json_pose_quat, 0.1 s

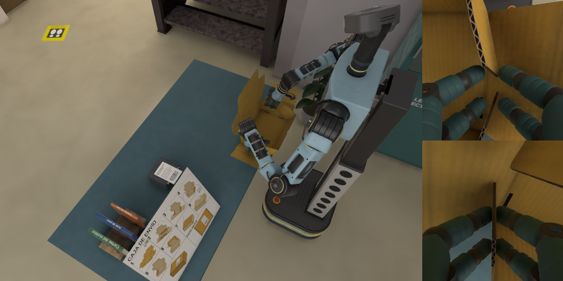R 375 -129 832, 35 14 -93, -33 95 2, 0, tips 18 -5 131, 19 8 131, -19 7 131, -19 -7 131. L 329 160 833, -17 -22 -96, -3 98 -22, 11, tips 19 13 131, 19 -15 131, -19 -14 131, -19 13 132. Base. Camera 108 932 2121, 29 -46 -84, -88 -48 -4
{"right": {"position": [0.375, -0.129, 0.832], "rotation": [0.186, -0.160, 0.968, 0.042], "gripper": 0.000, "thumb": [0.018, -0.005, 0.131], "index": [0.019, 0.008, 0.131], "middle": [-0.019, 0.007, 0.131], "ring": [-0.019, -0.007, 0.131]}, "left": {"position": [0.329, 0.160, 0.833], "rotation": [0.086, 0.007, -0.990, 0.110], "gripper": 0.011, "thumb": [0.019, 0.013, 0.131], "index": [0.019, -0.015, 0.131], "middle": [-0.019, -0.014, 0.131], "ring": [-0.019, 0.013, 0.132]}, "base": [0.000, 0.000, 0.000]}

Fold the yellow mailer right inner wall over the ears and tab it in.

{"right": {"rotation": [0.188, -0.160, 0.968, 0.042], "thumb": [0.018, 0.005, 0.126], "index": [0.019, -0.008, 0.123], "middle": [-0.019, -0.008, 0.123], "ring": [-0.019, 0.009, 0.123]}, "left": {"position": [0.328, 0.153, 0.828], "rotation": [0.084, 0.008, -0.990, 0.110], "gripper": 0.002, "thumb": [0.019, 0.008, 0.131], "index": [0.019, -0.010, 0.131], "middle": [-0.019, -0.007, 0.131], "ring": [-0.019, 0.007, 0.132]}}
